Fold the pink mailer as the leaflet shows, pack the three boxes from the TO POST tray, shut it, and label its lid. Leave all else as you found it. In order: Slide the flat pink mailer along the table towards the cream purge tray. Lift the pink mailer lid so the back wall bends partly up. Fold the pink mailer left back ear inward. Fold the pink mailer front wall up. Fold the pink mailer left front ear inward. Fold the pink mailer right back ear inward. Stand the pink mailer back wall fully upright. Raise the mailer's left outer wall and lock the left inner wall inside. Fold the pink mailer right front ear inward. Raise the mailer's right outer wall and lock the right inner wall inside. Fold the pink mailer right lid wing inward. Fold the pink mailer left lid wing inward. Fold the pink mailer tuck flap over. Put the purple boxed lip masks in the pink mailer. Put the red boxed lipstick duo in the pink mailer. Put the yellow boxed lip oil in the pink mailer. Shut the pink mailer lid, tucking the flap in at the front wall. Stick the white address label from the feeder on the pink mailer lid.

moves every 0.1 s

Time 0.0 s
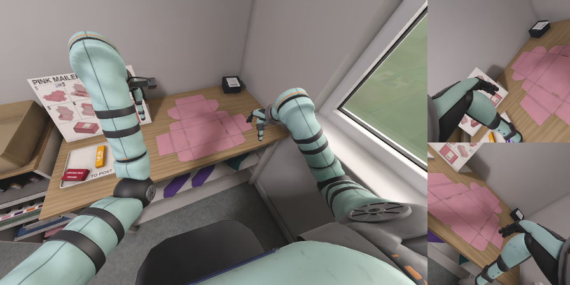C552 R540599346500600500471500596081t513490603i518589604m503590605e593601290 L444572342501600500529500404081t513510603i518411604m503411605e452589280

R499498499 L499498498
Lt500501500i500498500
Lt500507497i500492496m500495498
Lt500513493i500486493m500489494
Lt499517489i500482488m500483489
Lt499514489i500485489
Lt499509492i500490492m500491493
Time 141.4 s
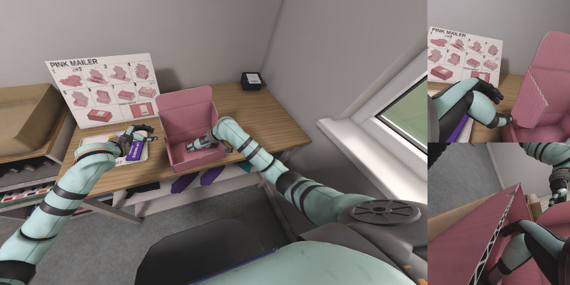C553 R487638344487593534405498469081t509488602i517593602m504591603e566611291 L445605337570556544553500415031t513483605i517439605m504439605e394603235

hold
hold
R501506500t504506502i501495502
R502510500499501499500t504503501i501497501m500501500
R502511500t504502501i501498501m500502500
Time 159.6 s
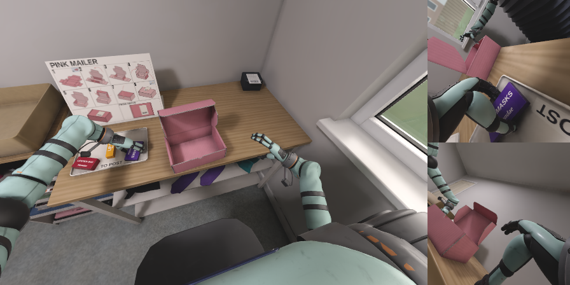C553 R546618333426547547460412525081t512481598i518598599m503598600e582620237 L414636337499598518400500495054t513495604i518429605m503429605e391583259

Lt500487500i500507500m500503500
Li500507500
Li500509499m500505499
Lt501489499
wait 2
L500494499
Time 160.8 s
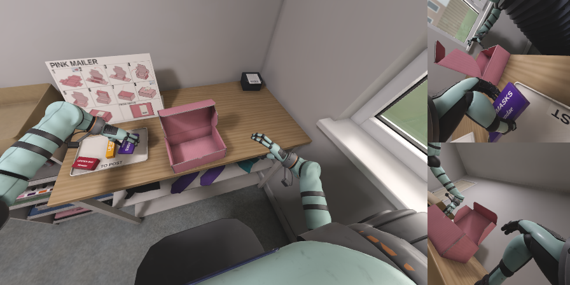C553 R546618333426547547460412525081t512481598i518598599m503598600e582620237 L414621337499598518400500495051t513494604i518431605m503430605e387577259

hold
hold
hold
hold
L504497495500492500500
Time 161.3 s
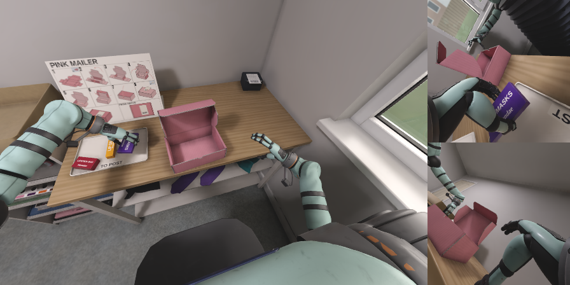C553 R546618333426547547460412525081t512481598i518598599m503598600e582620237 L414621337499598518400500493051t513494604i518431605m503430605e387577259

L508496492500483500500
L509495491501481500500
L508495491501481500500
L508496491500481500500
L508496491500482499500
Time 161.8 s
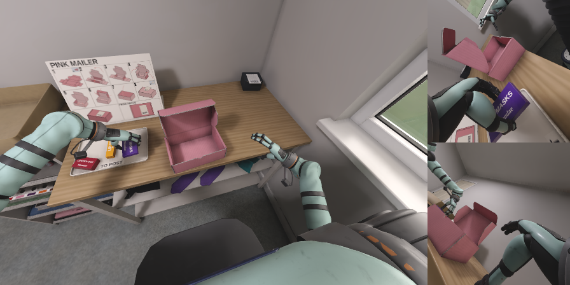C553 R546618333426547547460412525081t512481598i518598599m503598600e582620237 L419619332492598516410500457051t513494604i518431605m503430605e381578249

L509496492500482499500
L508496491500481500500
L508495491500481500500
L508495491500481499500
L509496492500482499500
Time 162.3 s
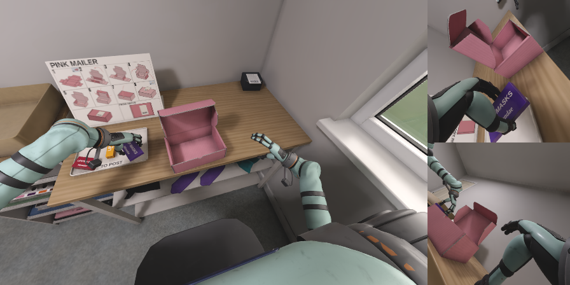C553 R546618333426547547460412525081t512481598i518598599m503598600e582620237 L423618328488598512431500428051t513494604i518431605m503430605e378577243

L509496492500482500500
L508496492500481500500
L508495491500481500500
L508496491500481500500e505509501
L508496492500481500500
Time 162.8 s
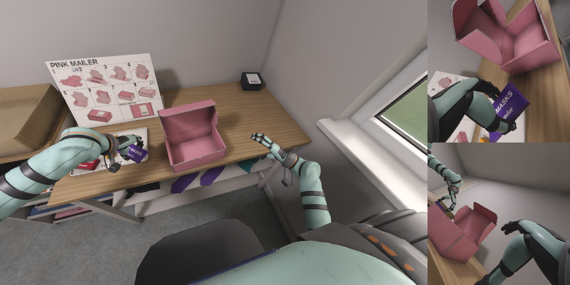C553 R546618333426547547460412525081t512481598i518598599m503598600e582620238 L427616323484598507461500408051t513494604i518431605m503430605e378579242

L509495492500481500500
L509495492500481500500
L508496492500481500500
L508496491500481500500
L509496491500481500500
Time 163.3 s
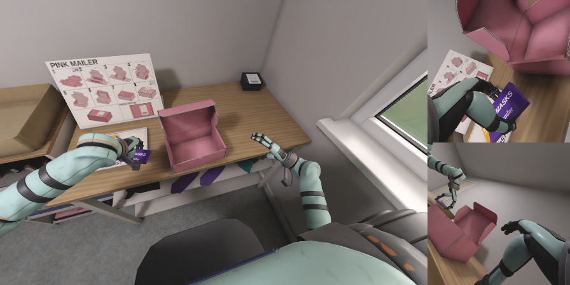C553 R546618333426547547460412525081t512481598i518598599m503598600e582620237 L432615319483598501497500400051t513494604i518431605m503430605e382583246

L509496491500481500500
L509495492500482500500t502488500i499507500m500503500
L511495492500482500500
L517496492500481500500
L525496495500482500500
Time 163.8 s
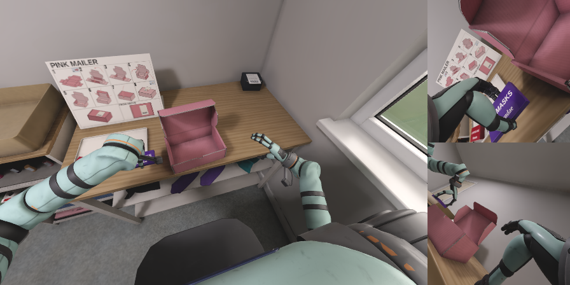C553 R546618333426547547460412525081t512481598i518598599m503598600e582620238 L439613315484599495532500405051t514493605i517430605m503429605e391588255

L537496500500489501500e531500534
L548497505501496501500t499489499e529481542
L553498507e529467546
L552498509e533463544
L548498516e538473535
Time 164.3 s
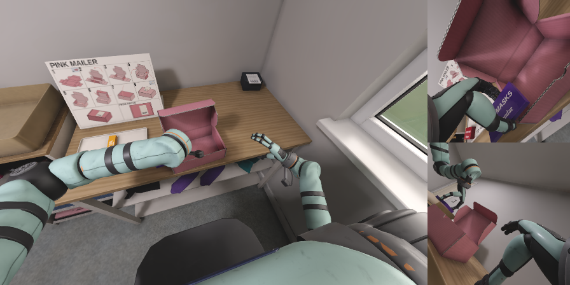C553 R546618333426547547460412526081t512481598i518598599m503598600e581620237 L466613319483598494538501408051t513493605i517430605m503429605e408577277

L544498525
L542498530
L541498531e545494514
L541499532e546487513
L538501533e547489509
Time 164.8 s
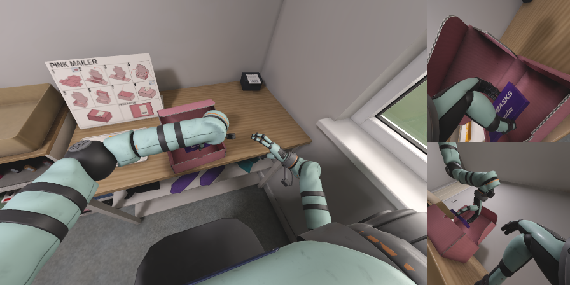C553 R546618333426547547460412526081t512481598i518598599m503598600e581620237 L489613337483598493538500408051t513493605i517430605m503429605e434570288

L529513530e540498502
L517528525
L506540516e521508496
L500545506e513504497
L498532502e508501499
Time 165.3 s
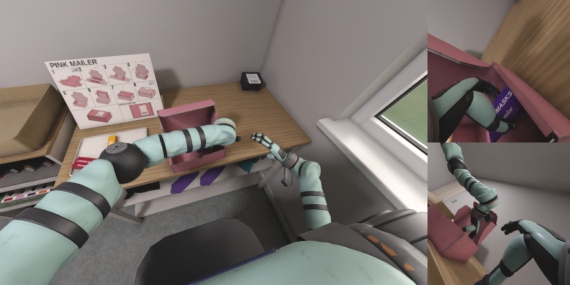C553 R546618333426547547460412525081t512481598i518598599m503598600e581620237 L496632346483598493538500408051t513493605i517430605m503429605e450571287

L498515501e504499500
L499507499e502499500
L499505499e502499500
Le502499500
L499499499
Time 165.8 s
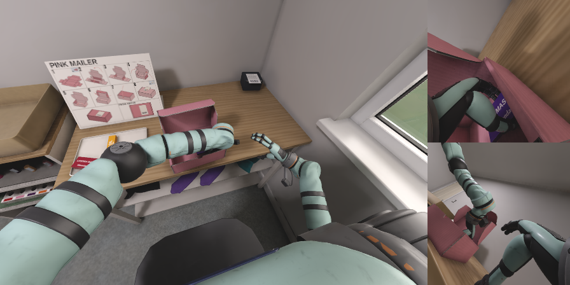C553 R546618333426547547460412525081t512481598i518598599m503598600e581620237 L496636346484598494538500408051t513493605i517430605m503429605e452571288

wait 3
Lt500491500i500506500
Lt500497500i500502500m500501500
Lt500501500i500499500m500499500
Lt500501500m500498500
Lt500502500i500498500m500498500
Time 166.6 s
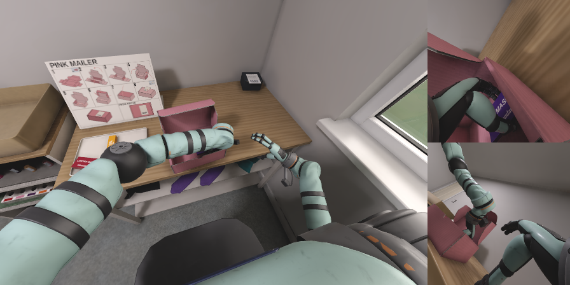C553 R546618333426547547460412525081t512481598i518598599m503598600e581620237 L496636346484598494538500408055t513495605i517428605m503427606e452571288

Lt500502500i500498500m500497500
Lt500505500i500494500m500494500
Lt500505500i500493500m500494500
hold
hold
hold
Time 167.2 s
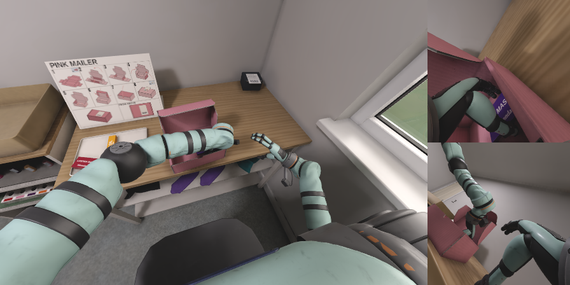C553 R546618333426547547460412525081t512481598i518598599m503598600e581620237 L496636346484598494538500408068t513501605i518421605m503421606e452571288

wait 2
L499496499
L500491499
L500480498e497486505
L499472498e494481507
L499479499
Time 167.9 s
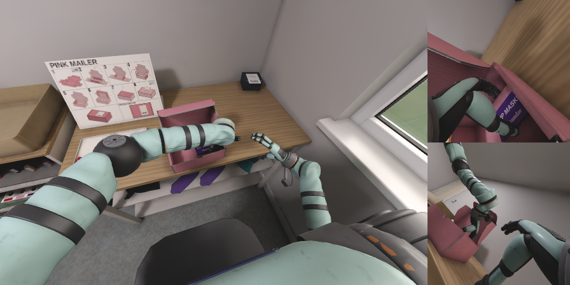C553 R546618333426547547460412525081t512481598i518598599m503598600e581620237 L496629346484598494538501407068t513501605i518421605m503421606e449565289

hold
R500498499
hold
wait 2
R499498498
L498499498
